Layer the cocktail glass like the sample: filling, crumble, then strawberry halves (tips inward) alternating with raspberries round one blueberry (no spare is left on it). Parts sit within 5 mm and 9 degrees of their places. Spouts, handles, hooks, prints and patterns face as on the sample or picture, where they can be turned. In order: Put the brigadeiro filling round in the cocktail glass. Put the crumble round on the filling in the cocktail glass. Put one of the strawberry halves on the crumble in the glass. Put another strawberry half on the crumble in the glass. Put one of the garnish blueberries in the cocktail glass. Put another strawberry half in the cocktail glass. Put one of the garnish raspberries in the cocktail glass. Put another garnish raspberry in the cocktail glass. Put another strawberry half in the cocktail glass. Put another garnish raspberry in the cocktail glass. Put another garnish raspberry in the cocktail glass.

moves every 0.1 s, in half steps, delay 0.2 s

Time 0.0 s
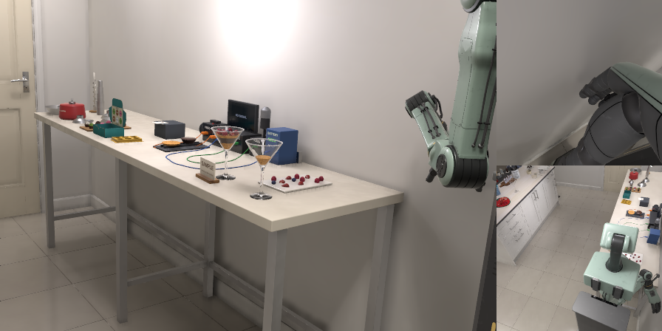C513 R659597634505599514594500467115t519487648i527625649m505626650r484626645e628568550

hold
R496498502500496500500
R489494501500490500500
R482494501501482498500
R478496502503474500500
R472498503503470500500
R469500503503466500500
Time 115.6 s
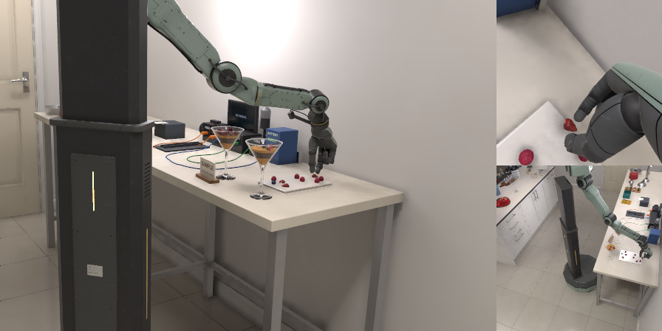C513 R565612713486597481559524577011t519535648i521577650m508553590r487548580e479530672

R500504503500506500500
R501508504500514500500
R501510507500520500500
R500512508500520500500
R500516506500516500500
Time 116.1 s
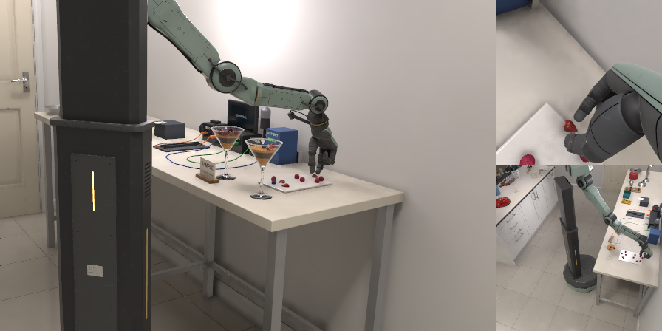C513 R565613714484597482565524572011t519535648i521577650m508553590r487548580e479530673

R500520503500512500500
R501512501
hold
R500500500
Rt500503500i500498500
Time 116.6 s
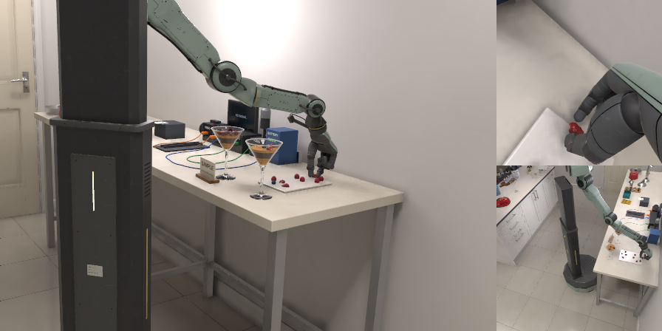C513 R565616715482597484573524565011t519535648i521577650m508553590r487548580e479530674

Rt500504500i500496500
Rt500504500
Rt500504500i500496500
Rt500503500i501496500
Rt500499500i500499500
R500498500t500499500m500500499r500500499
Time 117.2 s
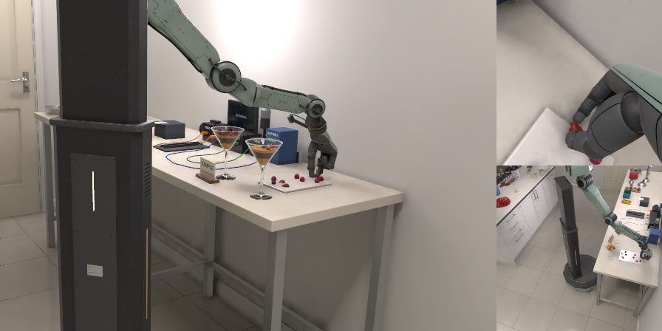C513 R565616715482597484573524565004t519540649i521573650m508553590r487548580e479530674

R500492500m500500498
R500484500t500502500i500499500r500500498
R500478500
R499474501
R499472501i500498499
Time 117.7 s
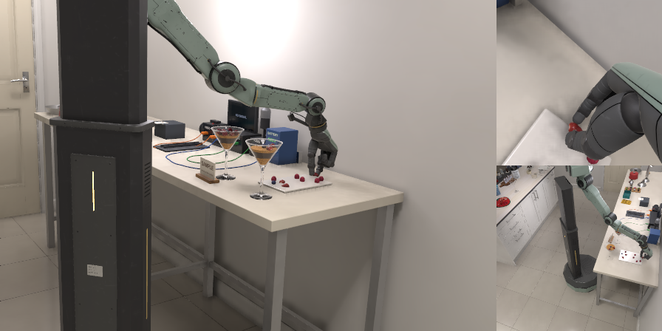C513 R565614715482597484573524565005t519539649i521572650m508553588r487548578e478531674

R500478500t500502499
hold
hold
Rt500502500
hold
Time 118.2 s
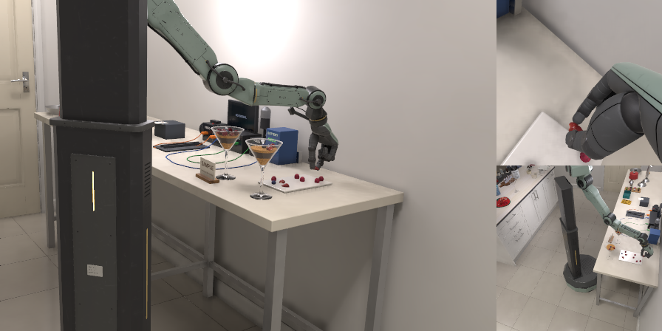C513 R565609715482597484573524565004t519540648i521572650m508553588r487548578e477532673

R497490497
R495474494
R488464487
R480458475500498500500
R470454463501496499500
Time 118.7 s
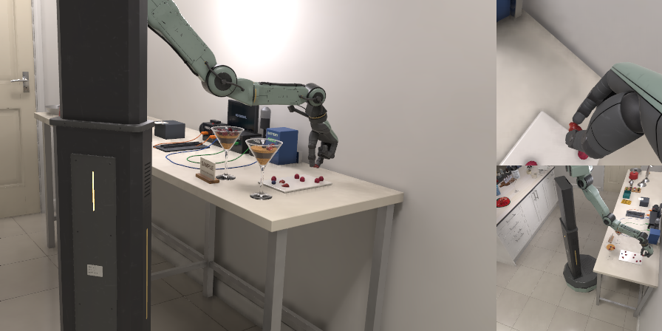C513 R565605715482597484573524565004t519540649i521572650m508553588r487548578e475533673

R463448453
R456446445
R451446439500500500500
R448446436501504499500
R446446436501510501500
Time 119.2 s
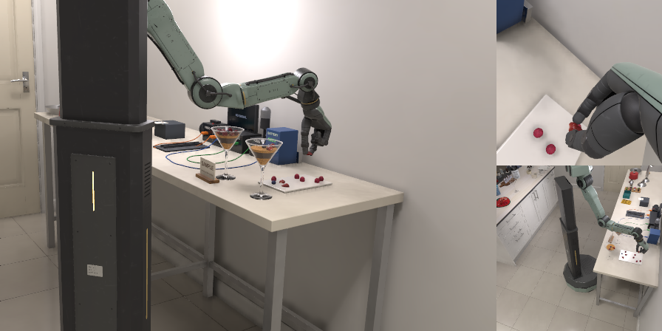C513 R555592703485598485572521566004t519540649i521572650m508553588r487548578e465543666

R443448436501514501500
R441450434500518500500
R439454434500522500500
R437456435500524500500
R436462434501522501500
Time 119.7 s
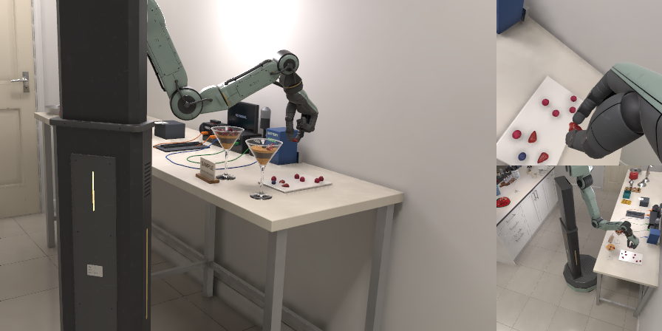C513 R540577685486598489580518557004t519540649i521572650m508553588r487548578e451551658

R433466434501518501500
R433472434500514500500
R434478438500510500500
R439486444500508500500
R448496450
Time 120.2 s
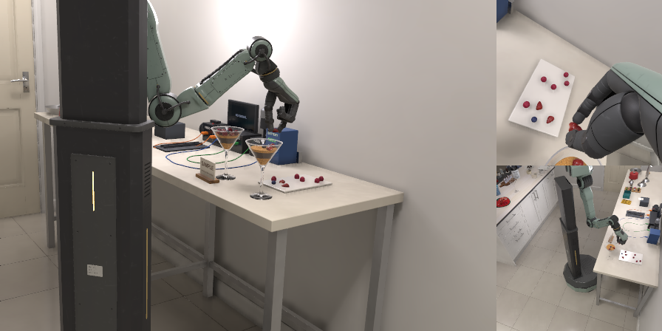C513 R522568667486599493589515543004t519540649i521572650m508553588r487548578e437556652

R460508461499502501500
R476524476
R488526489
hold
hold
